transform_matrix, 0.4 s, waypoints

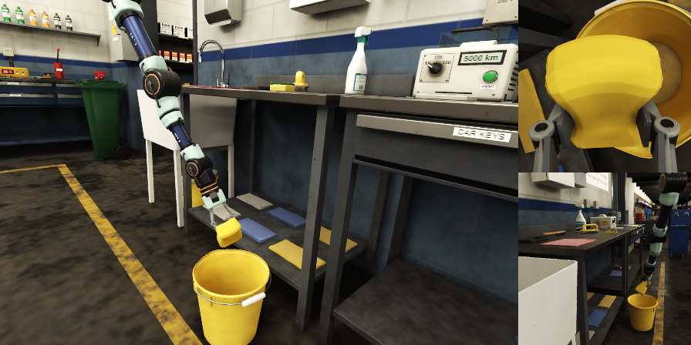R 411 167 436, 46 19 -86, -30 -89 -35, 49. Base. Camera 1139 -355 905, -71 64 -28, 66 75 5
matrix: 0.834 -0.298 0.465 0.411 -0.422 -0.886 0.190 0.167 0.355 -0.355 -0.865 0.436; gripper: 0.049
base: 0.000 0.000 0.000

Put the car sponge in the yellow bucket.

matrix: 0.834 -0.298 0.465 0.412 -0.423 -0.886 0.190 0.167 0.355 -0.355 -0.865 0.399; gripper: 0.048
